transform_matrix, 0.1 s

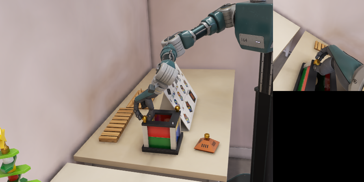R 667 -59 164, 0 1 -100, 51 -86 0, 22, tips 15 28 124, 24 65 125, 5 64 125, -10 43 56, -22 41 51. Base. Camera 1222 892 714, -45 -81 -36, -85 51 -9
matrix: 0.860 0.510 0.005 0.667 0.510 -0.860 0.008 -0.059 0.008 -0.004 -1.000 0.164; gripper: 0.022; thumb: 0.015 0.028 0.124; index: 0.024 0.065 0.125; middle: 0.005 0.064 0.125; ring: -0.010 0.043 0.056; little: -0.022 0.041 0.051
base: 0.000 0.000 0.000

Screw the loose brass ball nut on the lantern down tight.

matrix: 0.513 0.858 0.000 0.666 0.858 -0.513 0.011 -0.060 0.009 -0.006 -1.000 0.164; gripper: 0.029; thumb: 0.015 0.023 0.123; index: 0.024 0.069 0.125; middle: 0.005 0.069 0.124; ring: -0.010 0.042 0.057; little: -0.021 0.041 0.052
